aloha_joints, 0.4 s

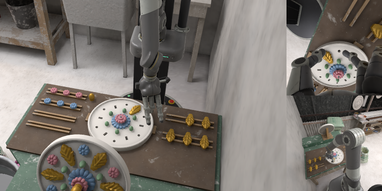R joints 13 18 21 132 -22 36 -16, 443 41 862, 0 0 -100, 91 42 0, 53, tips 0 -39 176, 30 122 159, 0 37 178, -30 121 161. Torso joints 713. Camera 1484 138 1959, -70 -8 -70, -16 99 4
[0.229, 0.316, 0.366, 2.312, -0.385, 0.632, -0.284, 0.35, 0.000, -0.039, 0.176, 0.030, 0.122, 0.159, 0.000, 0.037, 0.178, -0.030, 0.121, 0.161, 0.713]

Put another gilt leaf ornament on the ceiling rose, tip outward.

[-0.063, 0.334, 0.235, 2.262, -0.311, 0.648, 0.469, 0.35, 0.000, -0.040, 0.176, 0.030, 0.125, 0.157, 0.000, 0.038, 0.178, -0.030, 0.126, 0.156, 0.713]
